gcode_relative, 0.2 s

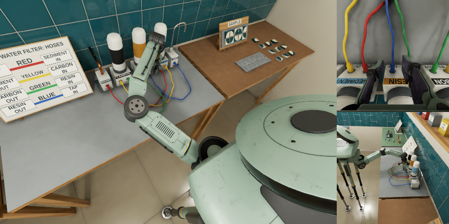R 834 -67 934, 18 1 -98, -2 100 0, 47. Base. Camera 196 289 1616, 42 -36 -83, -52 -84 11

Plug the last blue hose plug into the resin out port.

G91 G1 X-26.5 Y4.8 Z29.3 A0.0 B0.0 C0.0 S59.7
